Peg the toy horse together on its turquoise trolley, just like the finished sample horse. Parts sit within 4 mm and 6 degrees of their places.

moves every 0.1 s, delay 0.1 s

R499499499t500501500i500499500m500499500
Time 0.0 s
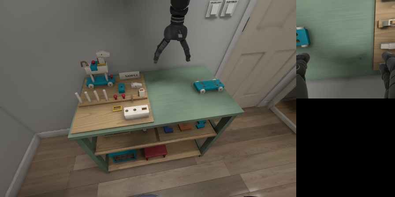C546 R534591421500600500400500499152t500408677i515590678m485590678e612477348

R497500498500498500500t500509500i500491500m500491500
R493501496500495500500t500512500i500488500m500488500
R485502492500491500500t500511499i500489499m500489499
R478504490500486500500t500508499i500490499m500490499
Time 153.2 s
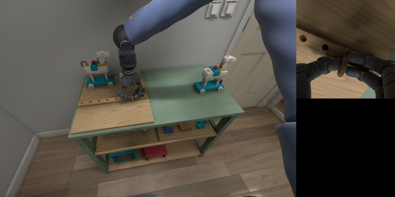C546 R478637390500600500586500550005t500484658i515514661m485510660e568491368

R504479500500501500500
R510472502500504500500t500501500
R524473505500510500500
R537479508500515500500
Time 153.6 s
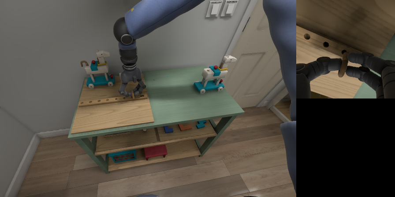C546 R481629390499600500588500548006t500484658i515513660m485511659e571486365

R545484510500518499500
R545485511500519499500e539495489
R544485511500519499500e538495488
R544484510500518499500e539497487
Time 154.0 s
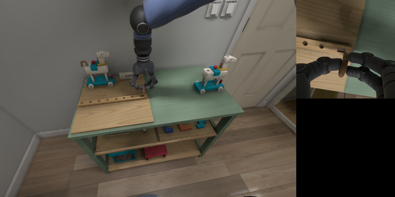C546 R498621395499600500597501525005t500484658i515513660m485511659e588483360

R545485510500518499500e537499487
R546485511500519499500e537499485
R545485511500519499500e536499485
R544484511500518499500e534499484
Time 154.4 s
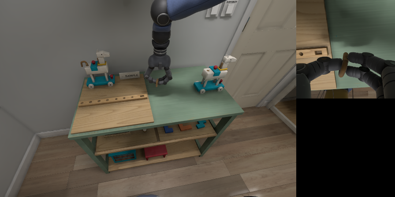C546 R518615399500600500600500498005t500484658i515513660m485511659e605481354

R545484511500518499500e533500484
R545485510500519499500e538511486
R545484510500519499500e540519488
R545485511500518499500e535514487
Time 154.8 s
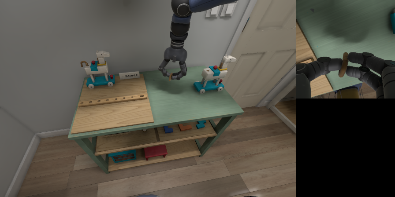C546 R534610404500600500597500474005t500484658i515513660m485511659e621482347

R544485511500518499500e528506485
R544484510500519499500e525502483
R544484510500519499500e523503483
R545484510500518499500e520500483
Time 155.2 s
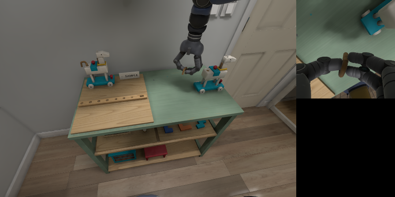C546 R554604408499600500586500449005t500484658i515513660m485511659e634486339

R545485510500518499500e516496483
R544484510500518499500e514496485
R539485509500517499500e513500488
R533488508500514499500e511503492
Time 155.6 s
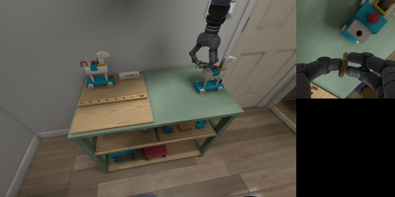C546 R573598413499600500569500427005t500484658i515513660m485511659e642484331

R523492505500510499500e507503495
R513494503500506499500
R505496501
hold
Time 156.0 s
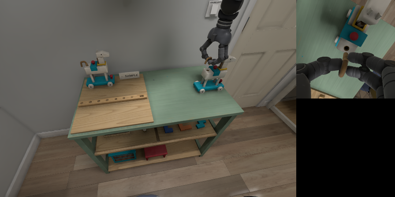C546 R587594417499600499554500416005t500484658i515513660m485511659e646484328

hold
R499502498501501499500
R499506498502502499500
R499512497502505498500
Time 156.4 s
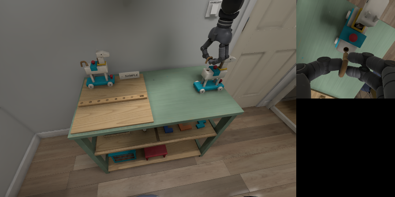C546 R587594417500600500553500415005t500484658i515513660m485511659e646484328

R500516498503506497500
R499516499503505497500
R498514499502503498500
R498510499
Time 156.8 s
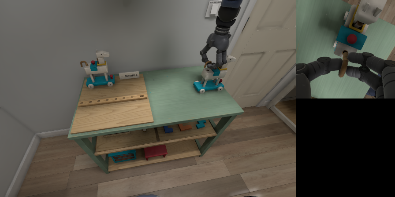C546 R587601416504600503547501412005t500484658i515513660m485511659e647487329

R499508498501501500500
R500507498
R500508499
R499508499
